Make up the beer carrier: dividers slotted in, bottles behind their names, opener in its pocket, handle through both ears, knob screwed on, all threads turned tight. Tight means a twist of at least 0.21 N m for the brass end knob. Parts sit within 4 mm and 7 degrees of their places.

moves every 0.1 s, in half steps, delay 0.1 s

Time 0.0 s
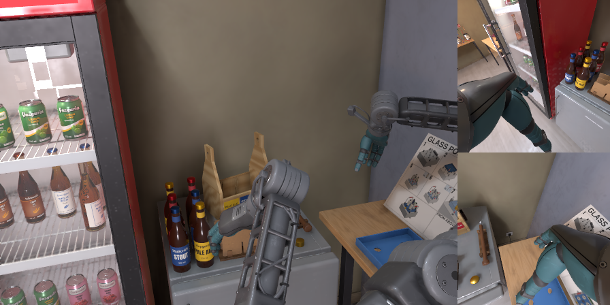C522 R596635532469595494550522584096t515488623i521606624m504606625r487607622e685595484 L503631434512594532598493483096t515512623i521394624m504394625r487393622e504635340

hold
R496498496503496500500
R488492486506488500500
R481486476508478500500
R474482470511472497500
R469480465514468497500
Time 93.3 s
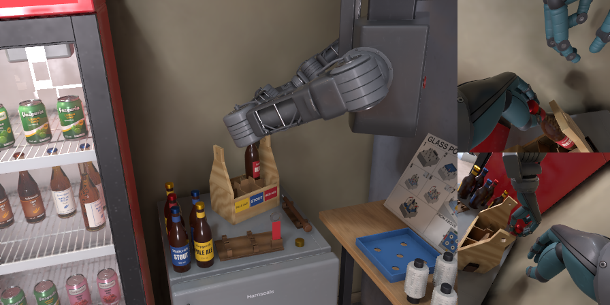C522 R542625640476595519405480478015t515532624i524562626m506562625r490540566e651533649 L518641621492599514555516418017t514470624i523438624m506438625r489457555e509592506

L500552500e517526499
L500538500500500500500e511514500
L500522500e507508501
L500510500e503504501
L500502500
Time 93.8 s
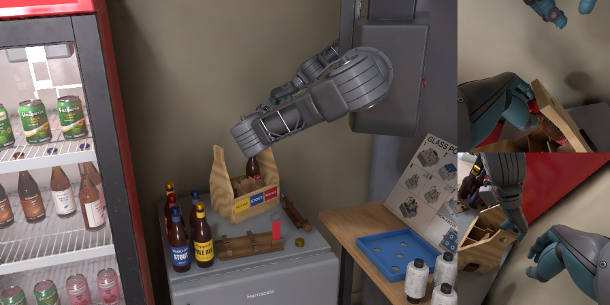C522 R542625640476595519405480478015t515532624i524562626m506562625r490540566e651533649 L518653621492599514555516418017t514470624i523438624m506438625r489457555e512596506

hold
hold
hold
hold
L497500499
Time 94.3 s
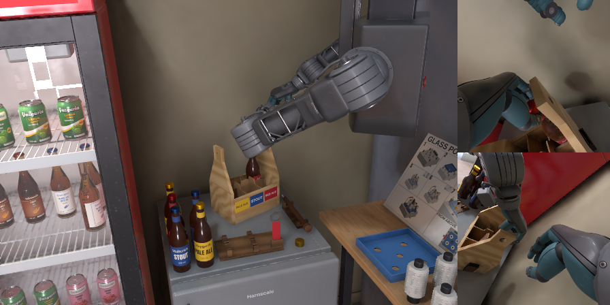C522 R542625640476595519405480478015t515532624i524562626m506562625r490540566e651533649 L518653621492599514555516418017t514470624i523438624m506438625r489457555e513597506

L497506499t502485495i499505499m500507497
L499508498t501495499i500502500m500502499
L500504500t500501500i500499500m500499500
Lt499503500i500497500m500497500
Lt499505500i500495500m500495500
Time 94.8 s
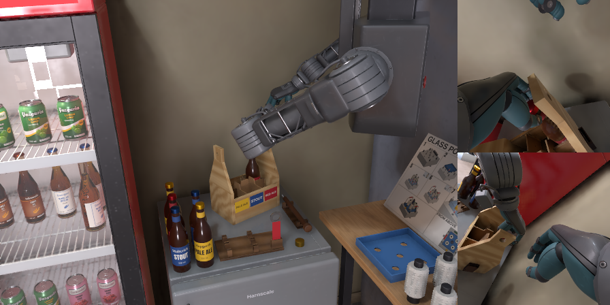C522 R542625640476595519405480478015t515532624i524562626m506562625r490540566e651533649 L518655621492599514555516418019t515471624i524437625m506437626r489457555e513597506

Lt500506500i500492500m500492500r500502504
Li500493500m500494500r501503506
Lt501502500i500498500r501502507
Lr500501506
L502498499r500500504
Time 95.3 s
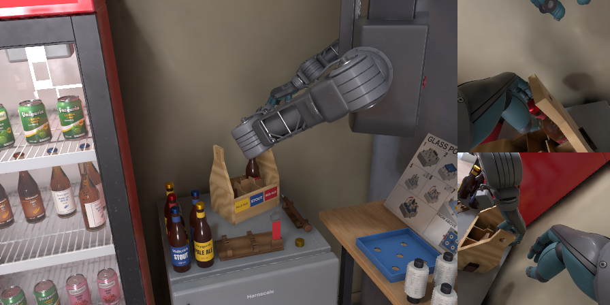C522 R542625640476595519405480478015t515532624i524562626m506562625r490540566e651533649 L518654621492599514555516418034t514477624i524428625m506429626r490459562e513597505

L502482499r500500503
L500462500
L497446499
L497444488500496500500
L489460457500486504500e472490471
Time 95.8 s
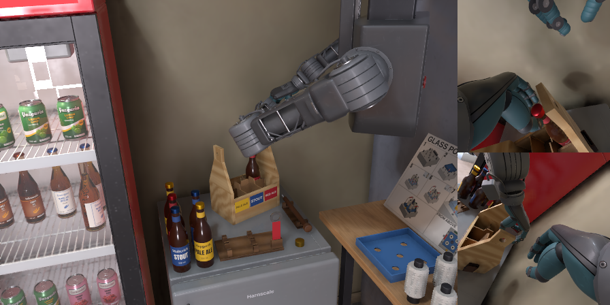C522 R542625640476595519405480478015t515532624i524562626m506562625r490540566e651533649 L518646620492599514555516418033t515477624i524429625m506429626r490460566e510595504

R497500497t500493501i500507500m500507500 L481484423499478507500e469502450
R479502483497502499500t500487501i500513500m500513500 L475502401500472509500e472514434
R463502471497506497500 L473508396500470511500e478518431
R450504461494508496500 L476510403500472509500e484516439
R445504457492508497500 L480508417499474507500e488514448
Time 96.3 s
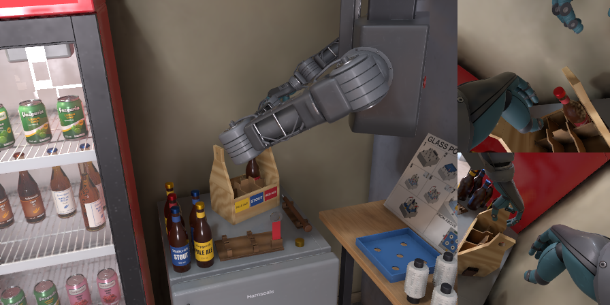C522 R537625636478596518404481480039t514520625i524573626m506574625r490540566e647541652 L512643599482598512570521432033t515477624i524429625m506429626r490460566e503597489

R444504459492510497500e493670508 L481508423499476507500e492512453
R441504456492510497500e477690493 L479510419500478509500e492510449
R431502448492510497500e445668485 L479510415500476509500e493508446
R424502442491510495500e416646479 L474510409501476506500e493508440
R417502437491512495500e397630470 L473510400501476506500e492506429
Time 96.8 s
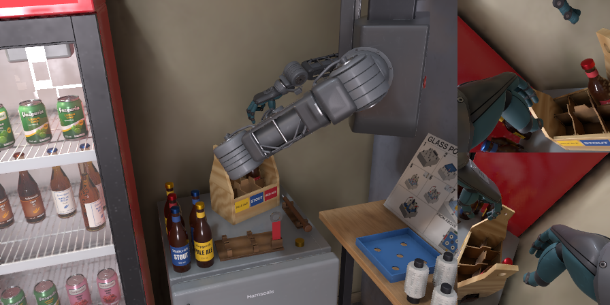C522 R523626625482597513402483489041t514519625i524574626m506575625r490540566e641576652 L507645579474596508581526447033t515477624i524429625m506429626r490460566e502599478

R413506434489512496500e385612459 L469512393501478506500e494502419
R412504432489514496500 L469512391502480504500e496496414
R413506434489514494500 L467514392501482502500e499490406
R412504432489514494500 L465514393501484502500e501484405
R413504434489512496500 L465514393502486499500e507480403
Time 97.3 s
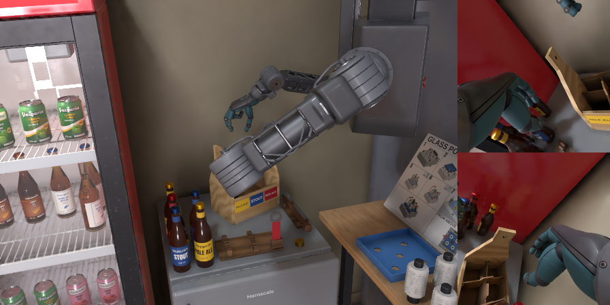C522 R501627608488599505401488502041t514519625i524574626m506575625r490540566e612603641 L498648552470595505588530464033t515477624i524429625m506429626r490460566e500599456

R413506434489512496500 L465514393502486499500e512476400
R413506434489514496500 L465512393503486501500e517470402
R413504434489514496500 L465512393503488501500e523464404
R416508435489512496500 L467514392502488499500e526460407
R416512435490512498500 L466514390502486499500e530456412
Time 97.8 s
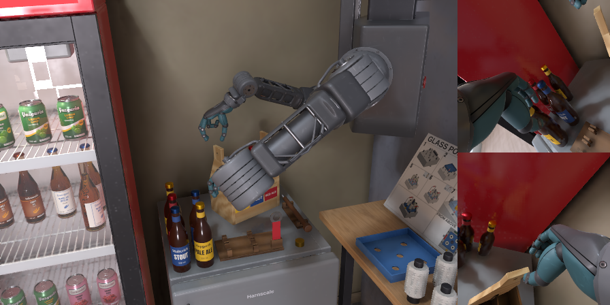C522 R476629588493600495401494516041t514519625i524574626m506575625r490540566e581610622 L488652521469595503592531477033t515477624i524429625m506429626r490460566e505590425

R418520434491512500500 L464512391503486501500e536454418
R421526432493510503500 L464512391503486501500e540450423
R427536430493508508500 L467514392502486499500
R429544431493508510500 L467514392502486499500
R436548435494508511500 L466514390503486501500
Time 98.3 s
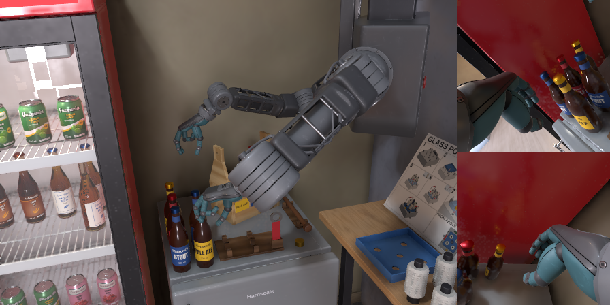C522 R455635570491599488403494525041t514519625i524574626m506575625r490540566e565608604 L479655493470595501595530489033t515477624i524429625m506429626r490460566e516577405

R439546438497506512500e467492440 L464512391503486501500
R449542446499504512500e469482459 L466510395503488501500
R462532460498504510500e472476477 L467510398502488499500
R478520479e482482490 L472510414500490500500
L480508437500492500500
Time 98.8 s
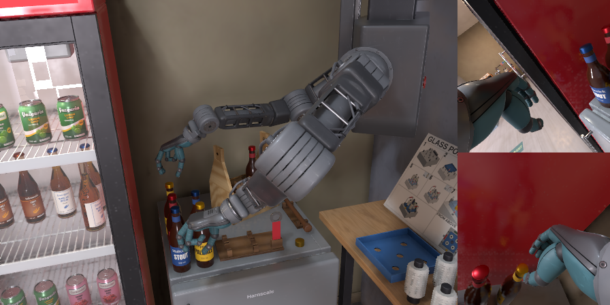C522 R442645556482597486405487530041t514519625i524574626m506575625r490540566e557604594 L470659466470595499595530501033t515477624i524429625m506429626r490460566e526565395

L488504464501494502500
R501500502 L495500485
hold
L500500500
hold
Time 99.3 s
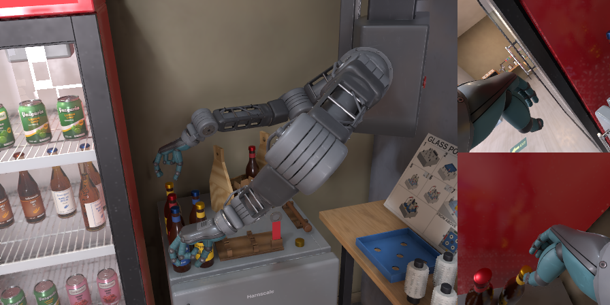C522 R441646555482597486405486530041t514519625i524574626m506575625r490540566e557604594 L468660459469595499595531504033t515477624i524429625m506429626r490460566e527563393

R500510500e499498503
R502526499501500502500e499496507
R502540499e497494508
R501548497t501503500i500498500m500499500e495492504
R501546497t501507500i500494500m500495500e492490501
R502540499e492490501
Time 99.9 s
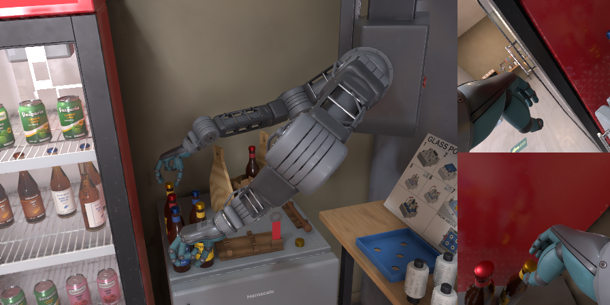C522 R441655555481597486406486530039t515520625i524573626m506574625r490540566e556602595 L468660459469595498595531504033t515477624i524429625m506429626r490460566e527563393

R500526500t500506500i500494500m500495500e494492501
Rt500505500i500494500m500495500
Rt500505500i500494500m500495500
Rt500501500i500494500m500495500
Ri500494500m500495500
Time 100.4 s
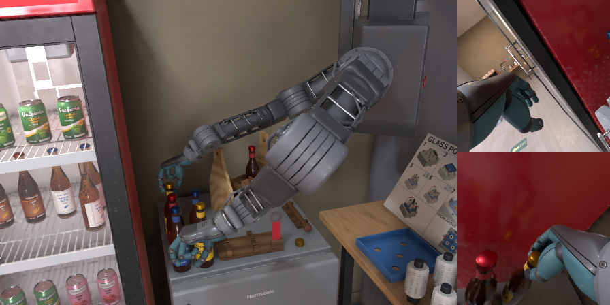C522 R442659555481597486406486530023t515528625i524564626m506567625r490540566e555601595 L468660459469595498595531504033t515477624i524429625m506429626r490460566e527563393

Ri500499499m500495500
Rt500503499i500498499m500499500
Rt501512497i499495498m500498498r500500499
Rt501518495i499491498m500494497r500500497
hold
Rt501515496r500500497
Rr500500497
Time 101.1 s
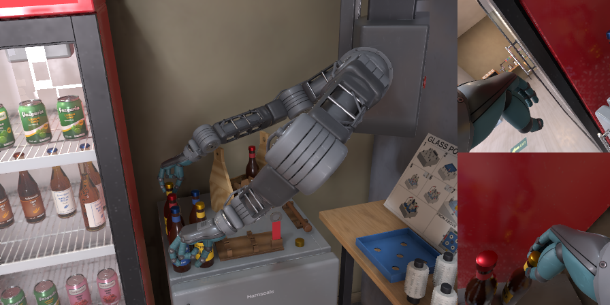C522 R441659555481597486406486530018t515530624i524561626m507563625r490540563e555601595 L468660459469595498595531504033t515477624i524429625m506429626r490460566e527563393

R500496500
R501490502r500500497
R503482501
R505470502500502500500t502517495i498491497m499492497r500501497
R508462503t503519494m499491496
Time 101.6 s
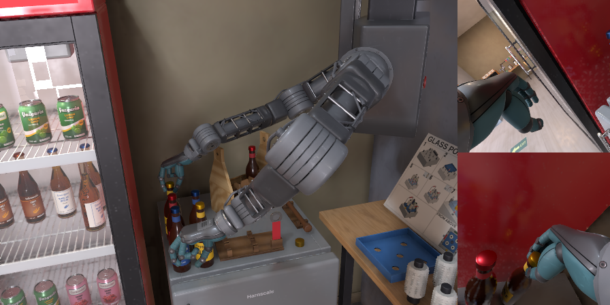C522 R442657555481597486406486530018t514529625i524560626m507563625r490540559e556601596 L468660459469595498595531504033t515477624i524429625m506429626r490460566e527563393

R517454508498502501500t503521493i498490496r500501498
R524450509498504501500r500501499
R532452512498506501500r500501499
R537454514498506501500m500491496r500501499e522502543
R542454516496506502500e523502547
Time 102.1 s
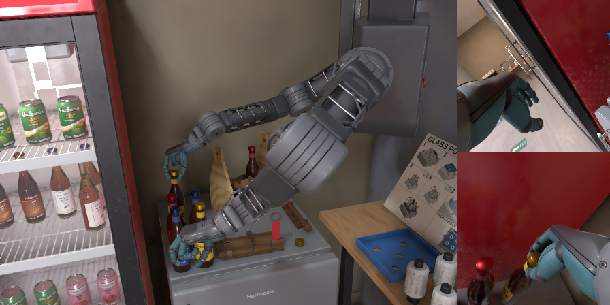C522 R448646557480597486407486534017t515530624i524560625m506562625r490542556e560602606 L468660459469595499595531504033t515477624i524429625m506429626r490460566e527563393

R544454515496506502500e526502543
R546456514496508500500e526504539
R546458514497508499500e525502535
R545458517497506499500e524502533
R545456517496506502500e525500531
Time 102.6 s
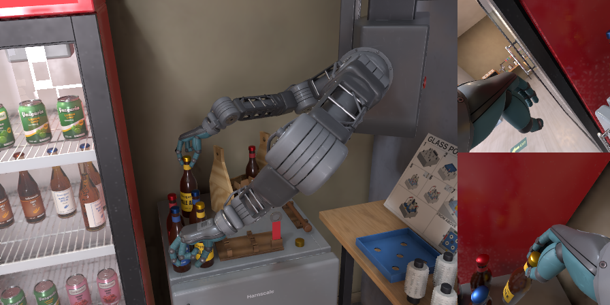C522 R460636561478596484409486540017t515529624i524560625m506562625r490543556e567603616 L468660459469595499595531504033t515477624i524429625m506429626r490460566e527563393

R545458517496508502500e525500531
R546458514497508499500e524498529
R549456515497508499500e523498527
R549452517496508502500e524496529
R552452518496508502500e527496530
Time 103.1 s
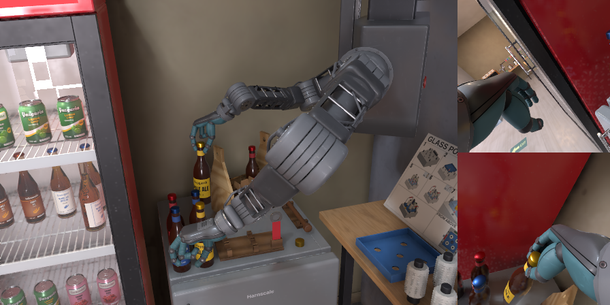C522 R471626565477596483412487546017t515529624i524560625m506562625r490543556e572603622 L468660459469595499595531504033t515477624i524429625m506429626r490460566e527563393

R552450518496508500500e526496528
R552452518496508500500t504521493i497490497e523494527
R552454518496508500500e522494525
R551454516497508499500e522494525
R549454517497508499500e520492520
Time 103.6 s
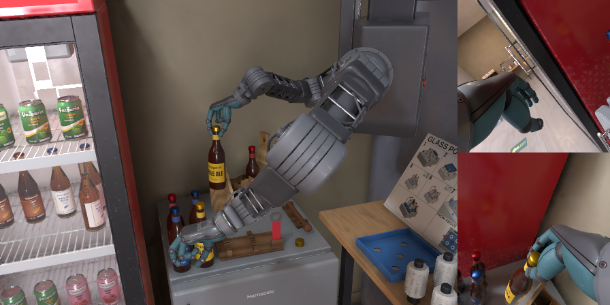C522 R485614570474595481416488553017t515529625i524560626m506562625r490543556e579602629 L468660459469595498595531504033t515477624i524429625m506429626r490460566e527563393

R548456520498508501500e521492521
R548460524497510499500e521492521
R548466529498512496500e521492521
R545470532498514496500e521490521
R541482538500514496500
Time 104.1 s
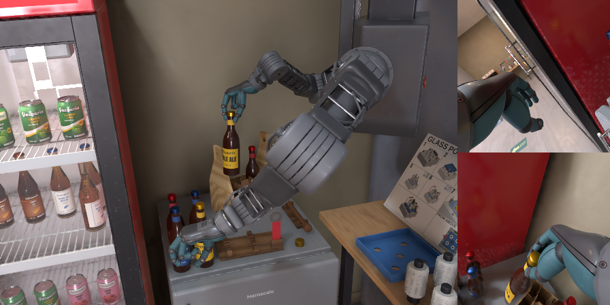C522 R498604575473594481421489560017t516529625i523560626m506562625r490543556e584600634 L468660459469595499595531504033t515477624i524429625m506429626r490460566e527563393

R536492545501516493500
R527504549502518490500
R519512553504518489500
R509524555506518489500
R499532555508520488500
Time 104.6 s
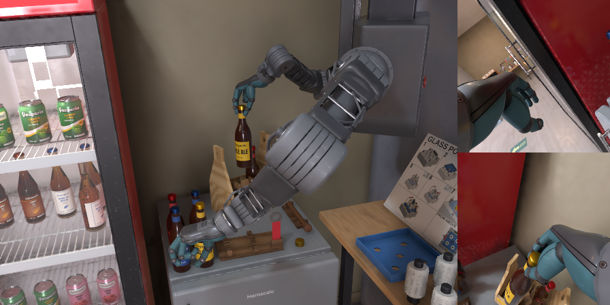C522 R507604589478597487431494572017t516529625i523560626m506562625r490543556e592598639 L468660459469595498595531504033t515477624i524429625m506429626r490460566e527563393

R487536550508518490500
R477538546507516492500
R464538538507514492500t502521493m500492497
R456538529506510495500e476498491
R449530518505506498500
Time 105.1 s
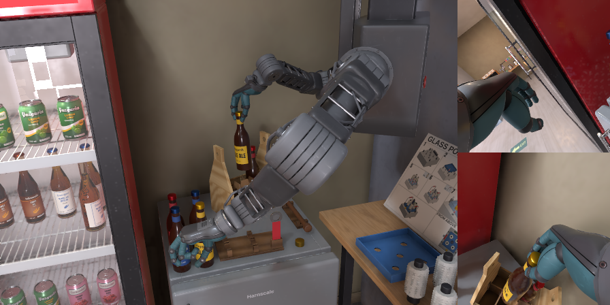C522 R502615601485599496442494581017t516529625i523560626m506562625r490543556e590599638 L468660459469595498595531504033t515477624i524429625m506429626r490460566e527563393

R450524511504504500500
R455516503504502500500
R464512499
R475506498501500502500
R484500498
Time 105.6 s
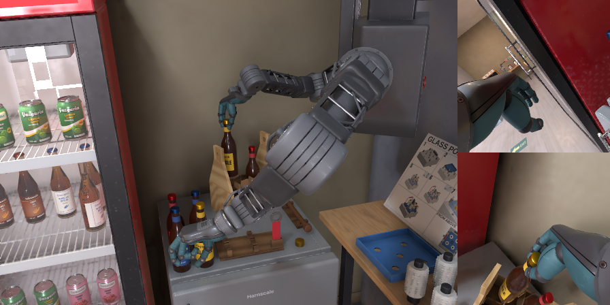C522 R491621603486599500444492582017t516529625i523560626m506562625r490543556e584599634 L468660459469595498595531504033t515477624i524429625m506429626r490460566e527563393

R493498499501500502500
Rt501521493
hold
hold
hold
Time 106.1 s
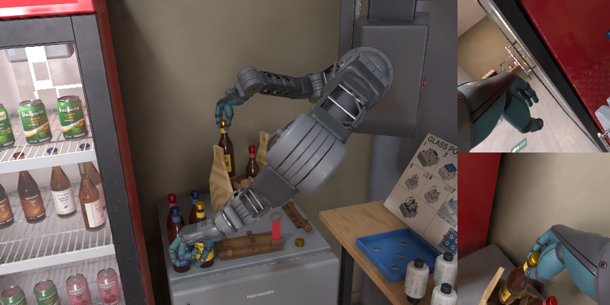C522 R489622602485599500444491582017t515529624i523560626m506562625r490543556e583599634 L468660459469595498595531504033t515477624i524429625m506429626r490460566e527563393

hold
R498496501
hold
hold
hold
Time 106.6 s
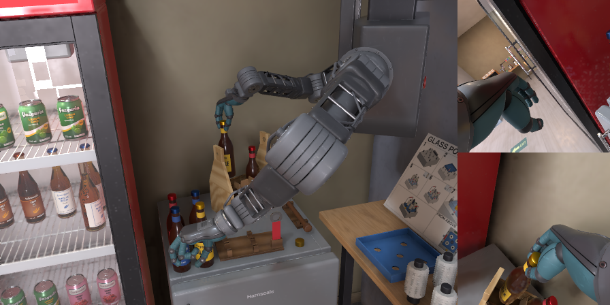C522 R489622603485599500444491582017t515529624i523560626m506562625r490543556e583599634 L468660459469595498595531504033t515477624i524429625m506429626r490460566e527563393

R500498500
R497502499501500502500
R497508497
R496516495500500504500
R493524494500500504500
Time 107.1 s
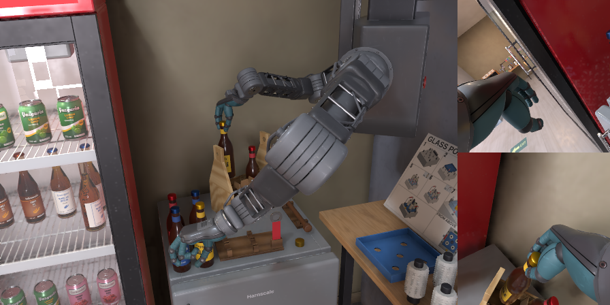C522 R489623602483599501444490582017t515529624i523560626m506562625r490543556e584600633 L468660459469595498595531504033t515477624i524429625m506429626r490460566e527563393

R493534494500500504500
R493544494500500504500e509512496
R497556497502500504500e514514496
R497564499e515516493
R500570500e514518492
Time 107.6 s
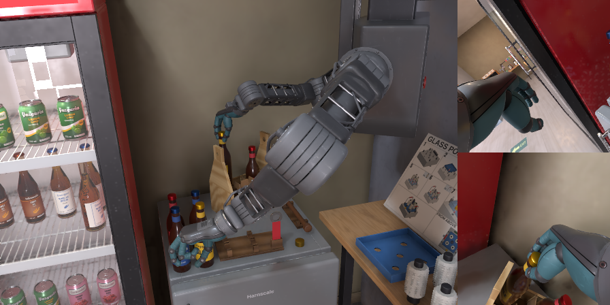C522 R487634601480598501444488582017t515529624i523560626m506562625r490543556e585603632 L468660459469595498595531504033t515477624i524429625m506429626r490460566e527563393

R500566500e514518492
R500562500e511518491
R498548501e507512492
R500538500e506510495
R500522500e505506496
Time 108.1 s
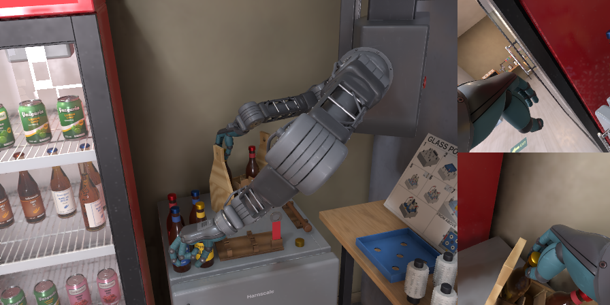C522 R487652601480598501444488582017t515529624i523560626m506562625r490543556e589608629 L468660459469595498595531504033t515477624i524429625m506429626r490460566e527563393

R500512500e503504497
R498502501e502500499
Re501500502
hold
hold
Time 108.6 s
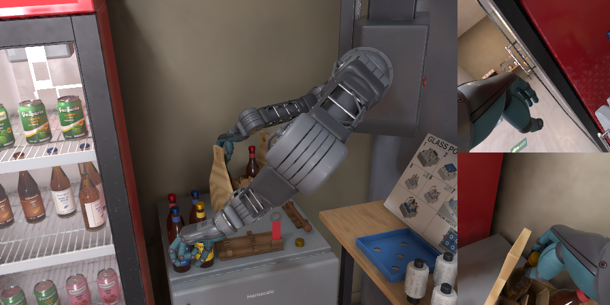C522 R487655601480598501444487582017t515529624i523560626m506562625r490543556e589609629 L468660459469595498595531504033t515477624i524429625m506429626r490460566e527563393

hold
R500496500
R500498500
R499502498
R497508499t501510497i500495498m500495498
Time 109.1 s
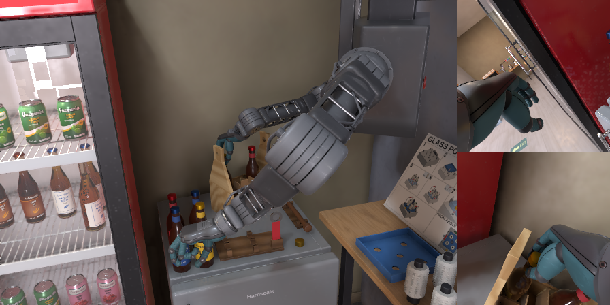C522 R487655601480598501444487582017t515529624i523560626m506562625r490543556e589609629 L468660459469595498595531504033t515477624i524429625m506429626r490460566e527563393

R498506501t499500500i500499500m500499500
R500502500t500498500i500502500m500502500
Rt500497500i499505500m500505500
Rt501493500i500511500m500509500r500499502
R500502500t500495500i500510500m500508500r500499505
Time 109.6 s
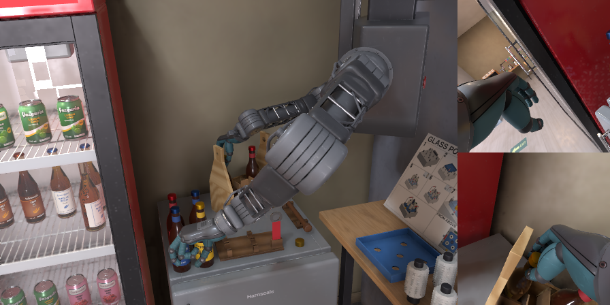C522 R487656601480598501444487582022t515527625i523563626m506565625r490543556e589609628 L468660459469595498595531504033t515477624i524429625m506429626r490460566e527563393

Ri500505500m500504500r500499505
Rt500500499r500499506
Rt500501500m500499500r500499505
R500490500r500499504
R500470500m500499500
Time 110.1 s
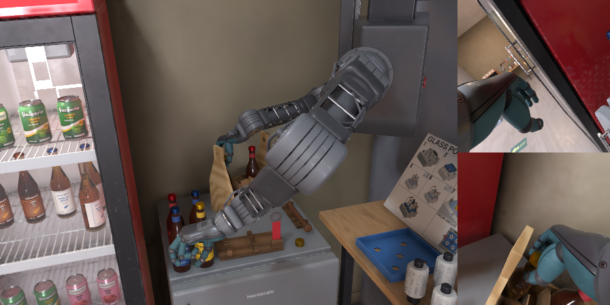C522 R487656601480598501444487582034t515523624i523571626m506572625r490541564e589609628 L468660459469595498595531504033t515477624i524429625m506429626r490460566e527563393

R500452500r500500501
R500444500e495482513
R501436497499496503500t500496500i500504500m500504500e497480517
R502424490500490509500e501478522
R505414482500484511500
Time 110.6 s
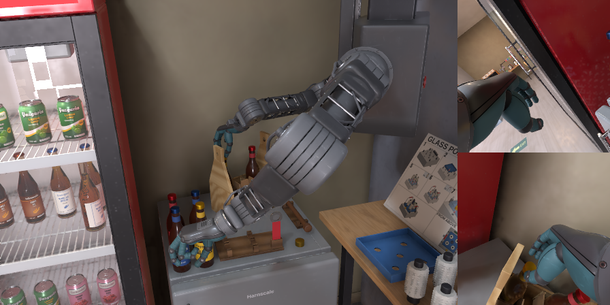C522 R487642600478598500443487581037t515521625i523573626m506573625r490540566e588605632 L468660459469595498595531504033t515477624i524429625m506429626r490460566e527563393

R505404476501480513500
R498412466502474514500
R490436448505470511500
R480472430508466507500e475490494
R470508415510466502500e464500479
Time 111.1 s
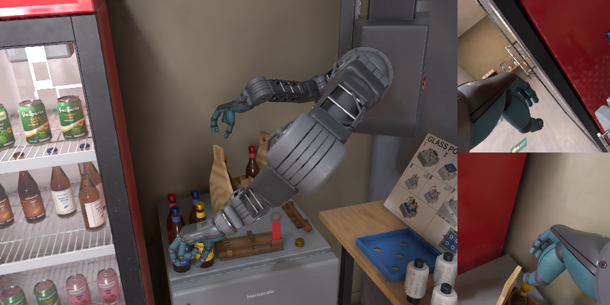C522 R486623592468595498430479569041t515519625i523575626m506575625r490540566e588602635 L468660459469595499595531504033t515477624i524429625m506429626r490460566e527563393

R467534412511466500500e459508468
R463544409511466500500e459512462
R463546409513468499500e457510458 L500500500
R463546409512468497500e455506454
R463548409512468497500e457506453
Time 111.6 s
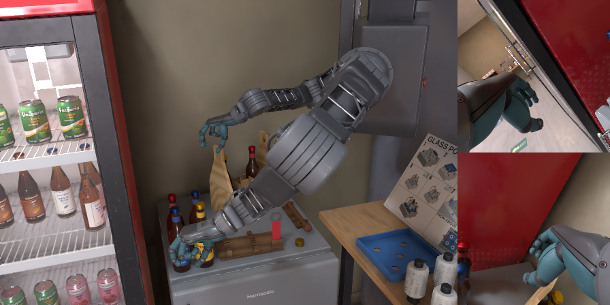C522 R477631567469595498412472539041t515519625i523575626m506575625r490540566e575603624 L468660459469595498595531504033t515477624i524429625m506429626r490460566e527563393

R464548411512468497500e458504451
R465544413512468497500e458502451
R467542416510468498500e460498450
R472536429508474499500e467498456
R478526446506480499500
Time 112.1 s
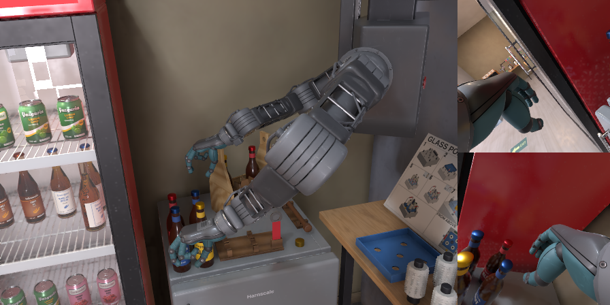C522 R468643544473596500404473510041t515519625i523575626m506575625r490540566e564603611 L468660459469595498595531504033t515477624i524429625m506429626r490460566e527563393

R485516467504488500500
R494508487
R501502497
hold
hold
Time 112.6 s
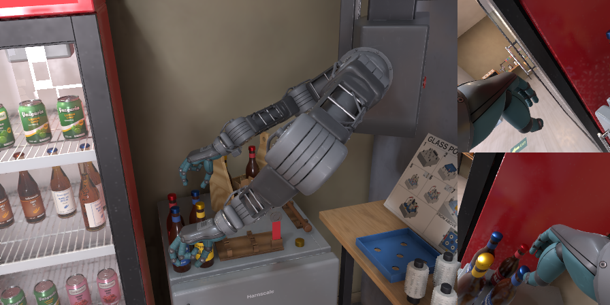C522 R465646538473596501404473502041t515519625i523575626m506575625r490540566e562603608 L468660459469595498595531504033t515477624i524429625m506429626r490460566e527563393

R499516503501500502500
R499534503
R501546502
R500546500t500507500i500494500m500495500
R501544502
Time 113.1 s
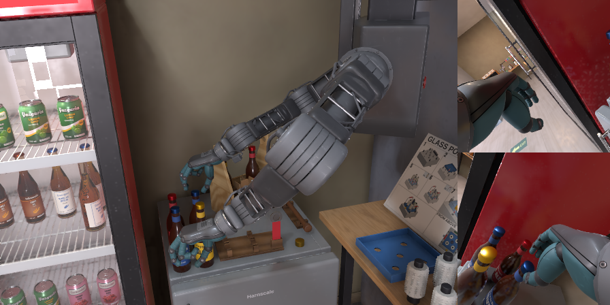C522 R465653539472596501404472502041t515519625i523575626m506575625r490540566e564606606 L468660459469595498595531504033t515477624i524429625m506429626r490460566e527563393

R501536502t500506500i500494500m500495500e502506495
R500520500t500505500i500494500m500495500
Rt500505500i500494500m500495500
Rt500505500i500493500m500495500
Rt500500499i500493500m500494500
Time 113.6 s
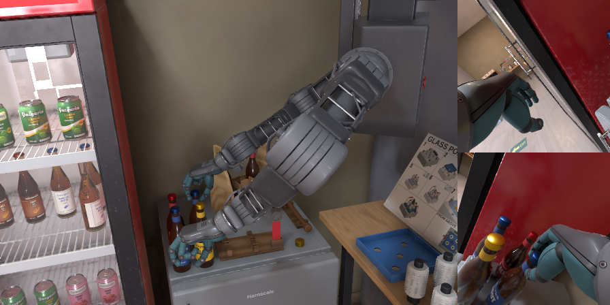C522 R465659539472596501404472502023t515528625i523565626m506566626r490540566e564607605 L468660459469595498595531504033t515477624i524429625m506429626r490460566e527564393

Ri500499499m500495500
Rt500500499i500500499m500494500
Rt501508499i500495499m500499499
Rt501516497i499490498m500496497r500500498
Rt501518496m499495497r500500497
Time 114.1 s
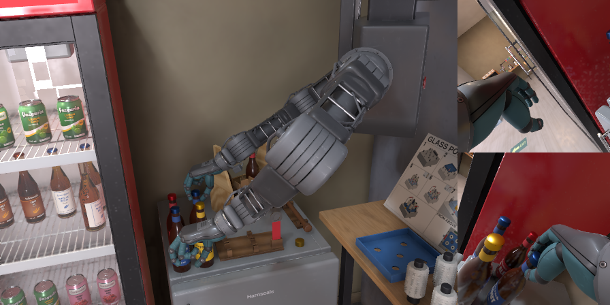C522 R465659539472596501404472502020t515527624i524562626m507562626r490540566e564607605 L468660459469595498595531504033t515477624i524429625m506429626r490460566e527564393

Rt501516496i498490497m499494497
Rm499493497r500500497
R500498500t502515496m500493497r500500497
R500494500
R500486500r500501497
